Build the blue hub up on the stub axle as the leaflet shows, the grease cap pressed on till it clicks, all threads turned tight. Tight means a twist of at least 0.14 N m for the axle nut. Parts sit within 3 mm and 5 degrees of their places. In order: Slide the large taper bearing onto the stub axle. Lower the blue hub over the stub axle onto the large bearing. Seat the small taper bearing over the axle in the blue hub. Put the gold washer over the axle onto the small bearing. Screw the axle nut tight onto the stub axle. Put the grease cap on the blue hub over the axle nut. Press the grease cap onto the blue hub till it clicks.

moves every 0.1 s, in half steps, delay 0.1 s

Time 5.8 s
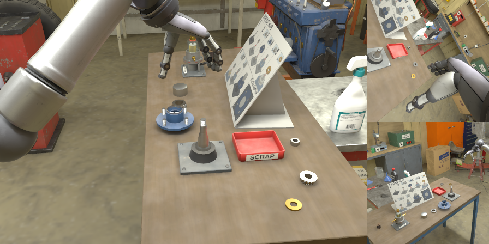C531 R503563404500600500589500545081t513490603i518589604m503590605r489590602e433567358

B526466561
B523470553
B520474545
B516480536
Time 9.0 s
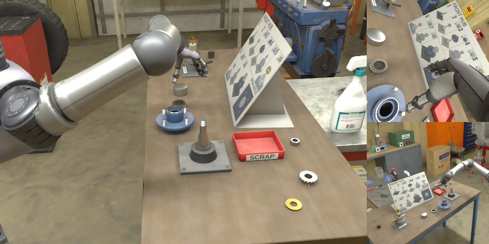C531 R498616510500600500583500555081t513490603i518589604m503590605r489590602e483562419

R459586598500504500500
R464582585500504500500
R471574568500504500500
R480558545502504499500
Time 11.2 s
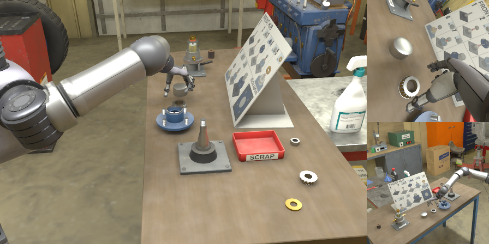C531 R490638531500600500585500552081t513490603i519589604m505590605r491546591e476573445

Rr501494477
hold
Rr501500495
R497510500t500508501i500489501m500492500
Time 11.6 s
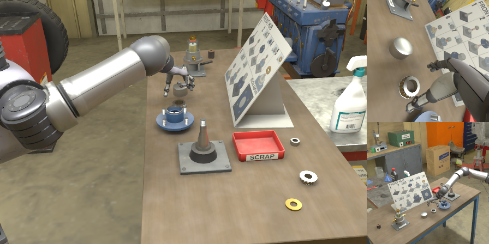C531 R490638531500600500585500552081t513489603i520589604m505590605r492533559e476573445

R499534498t500512501i500487501m500488500
R499552498t500508501i500494500m500488500r500500499
R499556498t500505500i500496500m500495500
R497546500t500504500
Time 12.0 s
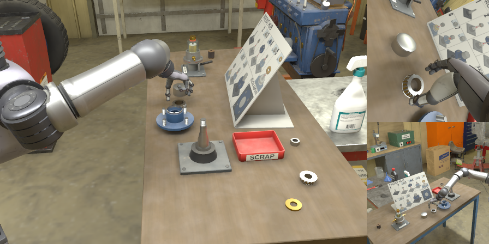C531 R490644531500600500585500552066t513499605i520578605m505578605r492534556e476575446

R497534500t500515501i500491501m500495500r500500498
R497522500t500504500i500498500m500497500r499500500
Rt500513500i500494500m500492499r500501498
Rt500495499i500503499m500501500r500500501
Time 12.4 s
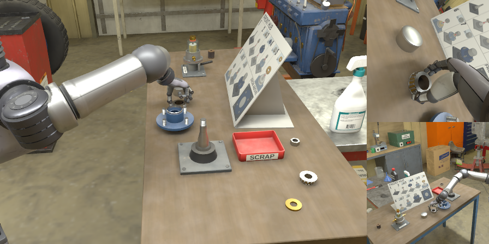C531 R490650531500600500585500552053t513508605i520573606m505574605r492533555e476579447

hold
Rt500492499
Rt500496500i500502500
Rt500505500i500495500m500496500
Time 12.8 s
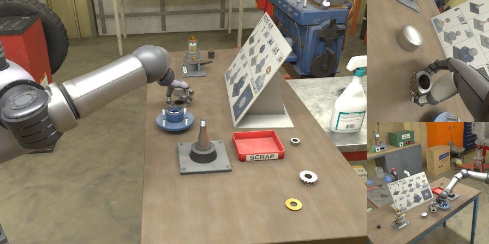C531 R490650531500600500585500552059t513504604i520575605m505575605r492533555e476579448

Ri500494500m500495500
Rm500495500
Rt500505500i500495500m500495500
Rt500505500i500495500m500495500
Rt500503500i500498500m500499500
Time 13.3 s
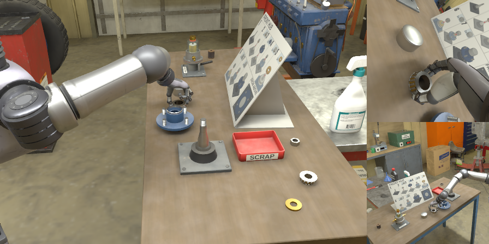C531 R490650531500600500585500552048t513509604i520569605m505570606r492533556e476579447

Rt500510499i500496500m500497499r500501498
Rt501517498i499493499m500494498r500500497
Rt501518497i499492499m500492498
Rt501518497i499490499m500491498r500500498
Rr500500498
Rm500490498r500500498
Rr500500498
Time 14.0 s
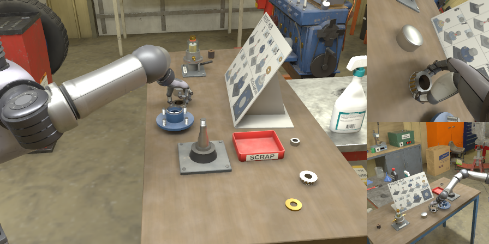C531 R490650531500600500585500552045t512511604i520568605m505569605r492534551e476579447

hold
Rr500500498
R497494500
R497486500
R499470498t502518497r500501498
R500448497
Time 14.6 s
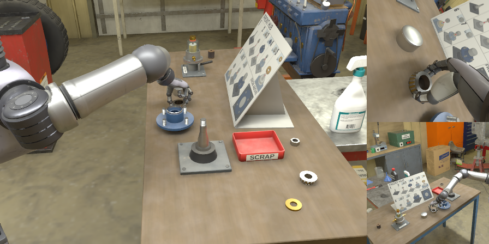C531 R490649531500600500585500552045t512511604i520568605m505569605r492534549e476579447

R501426489500498500500e510468474
R502402477
R508392457500496500500r500501499
R515388436
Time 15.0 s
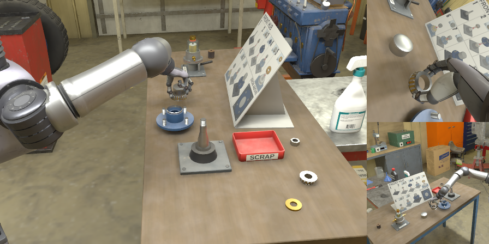C531 R490637529500600500585500553045t513511604i520568605m505569605r492535547e477574444

R518400412500496500500
R523412396
R524430384500496500500
R527444376
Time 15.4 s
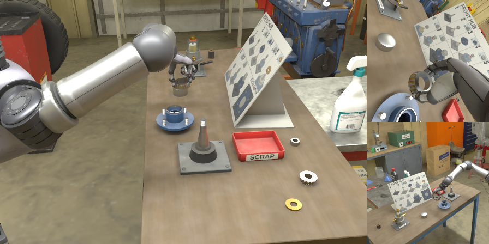C531 R494621514500600500584500555045t513511604i520568605m505569605r492536546e481564429

R529458372500496500500
R529468369
R528476368498496501500e505522361
R530484366
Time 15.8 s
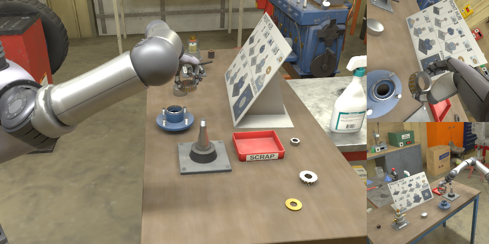C531 R499614493500600501583499556045t513511604i520568605m505569605r492536546e484561406

R530490366498496501500
R531494365
R526498375500496500500
R523502390
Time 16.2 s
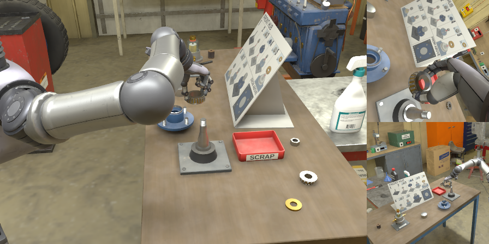C531 R505612470500600501582500558045t513511604i520568605m505569605r492536546e483568383

R518504412
R515504436497498500500
R508502460t500518497m500492499
hold
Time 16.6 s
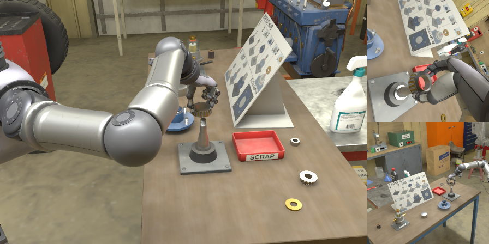C531 R508613455500600501581500559045t513511604i520568605m505569605r492536546e478578368

hold
hold
R498498501
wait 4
R498498504
hold
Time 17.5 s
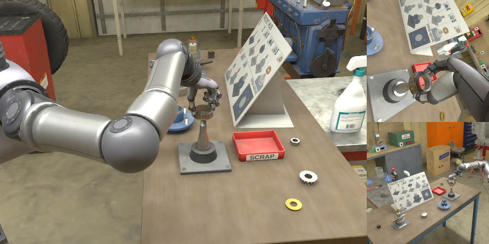C531 R509613454500600500580500559045t512511604i520568605m505569605r492536546e477579366

hold
R498498501
hold
Rt502518497m500491498
hold
R498502501500500497500
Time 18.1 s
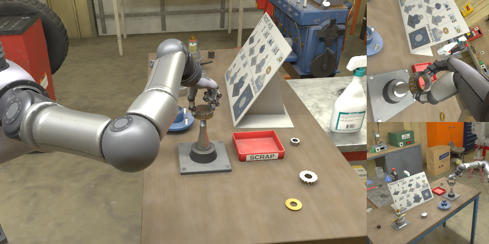C531 R509613454500600500580500559045t512511604i520568605m505569605r492536546e477579366

R498508501499500496500
R498520501
R497532503
R497556503
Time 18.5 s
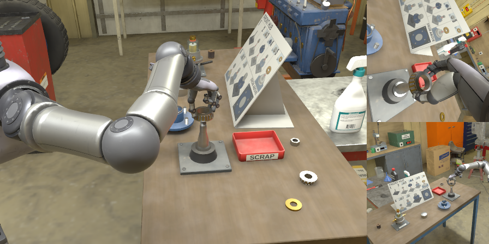C531 R509616454502600500580499559045t513511604i520568605m505569605r492536546e477580366

R498574501
R497584500
R497580500
R496566501
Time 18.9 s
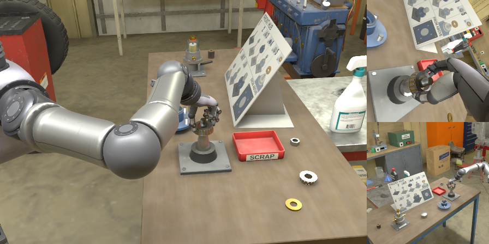C531 R509628454502600499580499559045t513511604i520568605m505569605r492536546e477582365

R498548501
R498536501
R498530501
R498520501
